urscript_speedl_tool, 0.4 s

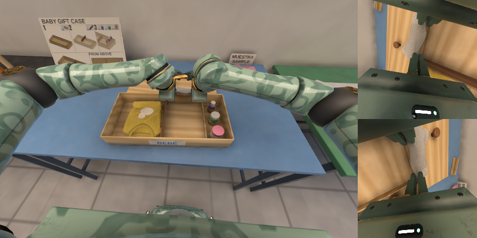R 61 365 406, -9 82 57, 5 -57 82, 6. L -22 362 407, 16 81 56, -6 57 -82, 4. Base. Head 4 54. Camera 487, 0 81 59, 100 0 0

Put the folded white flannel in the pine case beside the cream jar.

speedl(in_tool([0.001, -0.075, 0.000, 0.02, -0.01, 0.02]), a=5) # right
rq_move(243) # right
speedl(in_tool([0.000, 0.076, -0.001, 0.00, 0.00, 0.00]), a=5) # left
rq_move(255) # left
set_base([0.000, 0.000, 0.000])
set_head([0.00, 0.00])
